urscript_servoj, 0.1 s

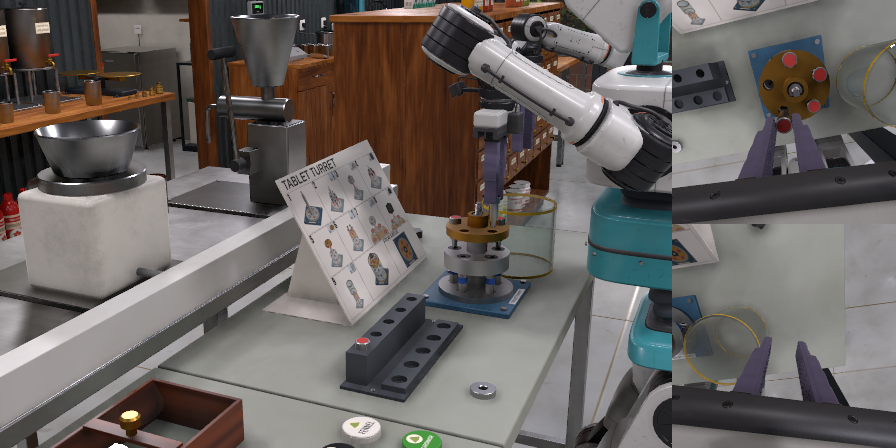R joints 119 73 -95 117 -72 106 -118, 360 -335 247, 0 0 -100, -26 -97 0, 35. L joints 123 18 -100 113 119 -79 88, 322 21 220, 0 0 -100, -4 -100 0, 23. Torso joints 342. Base. Camera -76 1468 614, 43 -85 -29, -89 -45 -2
servoj([2.0734, 1.2692, -1.6614, 2.0453, -1.2521, 1.8427, -2.0680]) # right
rq_move(185) # right
servoj([2.1478, 0.3069, -1.7538, 1.9798, 2.0853, -1.3737, 1.5298]) # left
rq_move(209) # left
set_torso([0.342])
set_base([0.000, 0.000, 0.0000])

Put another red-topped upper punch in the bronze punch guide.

servoj([2.1442, 0.3080, -1.7571, 1.9841, 2.0798, -1.3704, 1.5315]) # left
rq_move(255) # left
